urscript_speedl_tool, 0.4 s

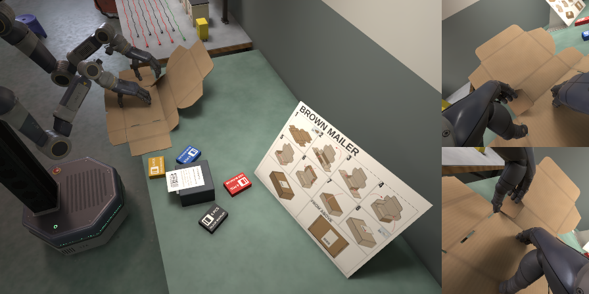R -377 823 939, 3 100 1, 94 -3 33, 96, tips 15 -10 122, 21 106 124, 4 106 125, -13 106 122, -28 104 102. L -324 773 1053, 16 97 -16, -99 16 -6, 62, tips 15 -8 125, 21 -85 126, 4 -85 125, -12 -86 122, -27 -87 110. Base. Camera 838, 0 77 64, 100 0 0

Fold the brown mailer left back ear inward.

speedl(in_tool([0.000, 0.000, 0.000, 0.00, 0.00, 0.00]), a=5) # right
rq_move(0) # right
set_thumb([0.000, 0.000, 0.000]) # right
set_index([0.000, 0.000, 0.000]) # right
set_middle([0.001, 0.003, 0.001]) # right
set_ring([0.000, 0.000, 0.000]) # right
set_little([0.000, 0.000, 0.000]) # right
speedl(in_tool([0.001, 0.003, -0.074, 0.02, -0.05, 0.03]), a=5) # left
rq_move(90) # left
set_thumb([0.000, 0.000, 0.000]) # left
set_index([0.000, 0.000, 0.000]) # left
set_middle([0.000, 0.000, 0.000]) # left
set_ring([0.000, 0.000, 0.000]) # left
set_little([0.000, 0.000, 0.000]) # left
set_base([0.000, 0.000, 0.000])
